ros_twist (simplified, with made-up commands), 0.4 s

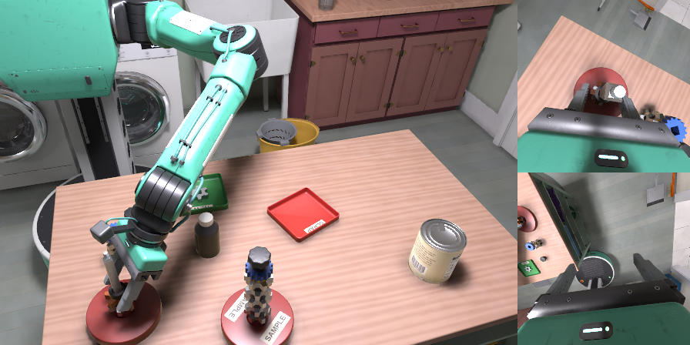R 636 -257 409, 0 0 -100, 0 -100 0, 110. L 775 175 77, 23 -49 -84, -91 -42 -1, 55. Base. Camera 1256 330 737, -75 14 -65, 17 98 2

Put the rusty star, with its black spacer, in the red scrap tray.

right_twist: {linear: {x: 0.000, y: 0.000, z: 0.000}, angular: {x: 0.00, y: 0.00, z: 0.00}}
right_gripper: {position: 0.110}
left_twist: {linear: {x: 0.001, y: 0.000, z: 0.000}, angular: {x: 0.01, y: 0.01, z: 0.00}}
left_gripper: {position: 0.038}
cmd_vel: {linear: {x: 0.000, y: 0.000}, angular: {z: 0.000}}
